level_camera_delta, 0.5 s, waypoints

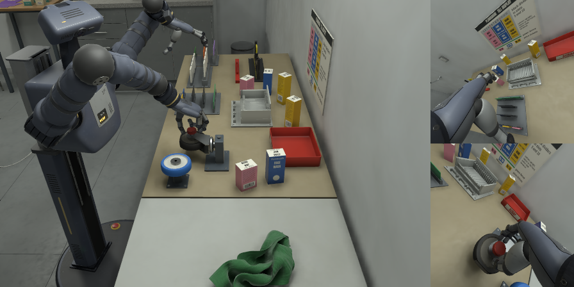R -106 684 1131, -1 100 0, 97 1 23, 43, tips 15 18 124, 24 76 126, 6 76 125, -10 40 66, -21 39 60. L -129 500 1404, 0 100 0, -91 0 -42, 96, tips 15 36 106, 21 -129 107, 4 -130 108, -13 -131 104, -31 -125 83. Base. Camera 801, -2 55 84, 100 3 0

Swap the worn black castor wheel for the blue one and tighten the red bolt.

R500500501499621500500t500500500m500500500r500500499l500500500 L500500502500500500500t500501500i500500500m500500500r500500500l500500501 B500500500
